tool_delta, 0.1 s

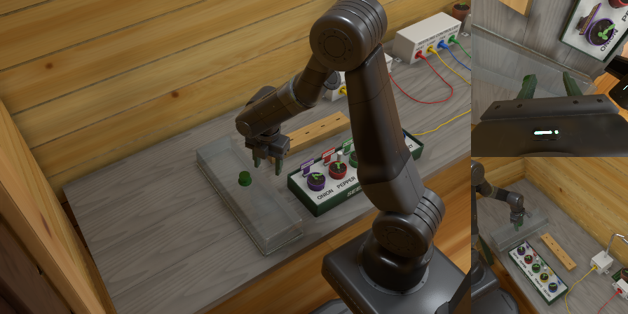R 33 939 838, 0 100 0, 87 0 -50, 54. Base. Camera 1077, -4 73 68, 100 6 0

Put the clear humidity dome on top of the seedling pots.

R489482500501500518500 B500500500
